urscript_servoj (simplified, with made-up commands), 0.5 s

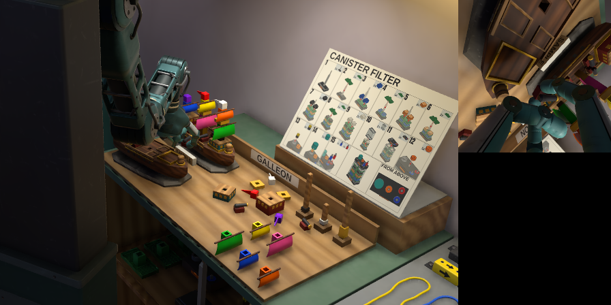R joints -11 22 81 6 -109 25, 556 73 909, 52 -9 -85, 82 -22 52, 27, tips 0 29 106, 16 9 151, -15 9 151. Torso joints 791. Base. Camera -795 -590 1705, 82 32 -48, 39 -92 6
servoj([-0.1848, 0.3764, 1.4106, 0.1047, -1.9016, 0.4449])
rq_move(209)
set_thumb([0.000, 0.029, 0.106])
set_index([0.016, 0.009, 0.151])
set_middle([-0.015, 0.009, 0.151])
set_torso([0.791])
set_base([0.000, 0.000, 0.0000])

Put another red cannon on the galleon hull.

servoj([-0.4301, 0.6709, 0.9165, 0.2016, -1.7312, 0.9006])
rq_move(234)
set_index([0.011, 0.007, 0.149])
set_middle([-0.010, 0.006, 0.149])
set_base([0.000, 0.000, -0.0004])
